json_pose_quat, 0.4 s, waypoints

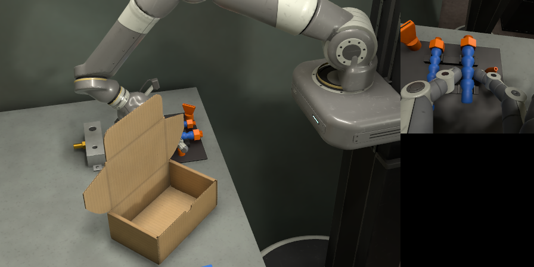R 454 -185 33, -70 12 -70, 7 99 10, 19, tips 0 -22 176, 30 125 157, 0 21 178, -30 124 157. Base. Camera 718 1133 1040, -20 -77 -60, -96 26 -2
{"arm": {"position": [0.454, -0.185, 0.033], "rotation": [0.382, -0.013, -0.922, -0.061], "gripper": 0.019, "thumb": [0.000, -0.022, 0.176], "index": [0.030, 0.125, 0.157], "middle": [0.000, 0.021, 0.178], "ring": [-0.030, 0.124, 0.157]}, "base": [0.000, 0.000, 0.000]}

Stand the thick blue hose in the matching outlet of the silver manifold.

{"arm": {"rotation": [0.382, -0.011, -0.922, -0.060], "gripper": 0.001, "thumb": [0.000, -0.004, 0.169], "index": [0.030, 0.113, 0.166], "middle": [0.000, -0.006, 0.166], "ring": [-0.030, 0.114, 0.166]}}
